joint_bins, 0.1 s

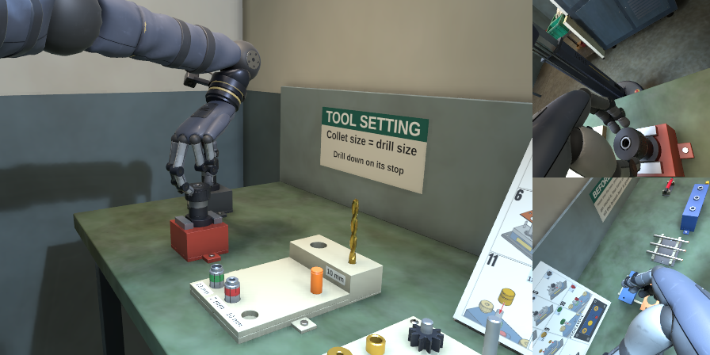R joints 133 58 -99 131 -97 98 -10, 470 -227 1219, 65 38 -66, 18 -92 -35, 96, tips 15 -12 123, 21 106 124, 4 106 125, -13 107 122, -28 104 102. L joints 100 51 -121 44 118 -115 -171, 486 523 981, 2 -2 -100, 94 34 1, 39, tips 16 -18 125, 24 -72 125, 6 -73 125, -10 -43 56, -22 -42 51. Torso joints 700. Camera 172 -138 1169, 55 80 -24, 82 -57 1

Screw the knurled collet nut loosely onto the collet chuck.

128 128 128 128 128 128 128 255 128 128 128 128 128 128 128 128 128 128 128 128 128 128 128 134 126 119 128 133 127 127 140 128 131 128 128 124 128 128 124 128 128 129 130 128 129 130 127
